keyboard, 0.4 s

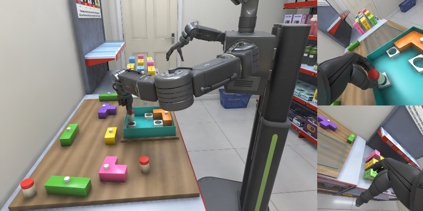R 101 248 1303, 0 100 0, -96 0 28, 81, tips 13 -10 103, 18 89 104, 3 90 105, -11 90 102, -24 88 86. L -137 384 824, 7 100 -1, 25 -2 -97, 24, tips 12 -19 104, 20 -57 105, 5 -55 105, -8 -36 47, -18 -35 43. Base. Camera 490, -1 40 92, 100 2 0

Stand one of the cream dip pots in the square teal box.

L> f9 x15
